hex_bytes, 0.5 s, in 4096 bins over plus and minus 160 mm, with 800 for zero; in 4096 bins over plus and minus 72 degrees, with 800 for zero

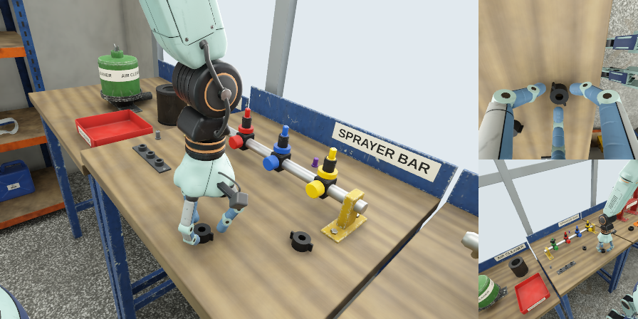R -35 368 396, 0 100 0, -99 0 -12, 44, tips 0 -31 146, 26 15 146, -26 15 146. Base. Camera 395, 4 50 87, 100 -8 0

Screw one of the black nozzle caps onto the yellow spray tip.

8097FE864800800800B258008148077F47FD80B80B7F780B800800800
